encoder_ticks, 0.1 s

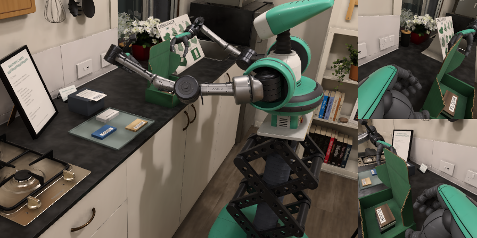R joints 69 33 -24 70 95 -87 -5, 591 -161 1073, -29 57 -77, 77 61 16, 40, tips 15 19 124, 21 75 125, 4 75 125, -12 75 122, -27 77 109. L joints 84 24 -30 39 96 -94 -12, 627 161 1078, -44 -59 -68, -77 64 -6, 41, tips 15 -19 125, 21 -74 125, 4 -74 125, -12 -75 122, -28 -78 109. Torso joints 231. Base. Camera -172 1481 1631, 37 -81 -46, -90 -44 6
2828,2421,1780,2846,3129,1053,1988,40,15,19,124,21,75,125,4,75,125,-12,75,122,-27,77,109,3006,2317,1706,2492,3146,973,1908,41,15,-19,125,21,-74,125,4,-74,125,-12,-75,122,-28,-78,109,231,0,0,2048

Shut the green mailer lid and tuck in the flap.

2897,2374,1754,2716,3129,1012,2010,41,15,19,124,21,74,126,5,75,125,-12,75,121,-27,78,109,3005,2317,1706,2493,3146,973,1908,41,15,-19,125,21,-75,125,4,-75,125,-12,-76,121,-28,-78,109,231,0,0,2048
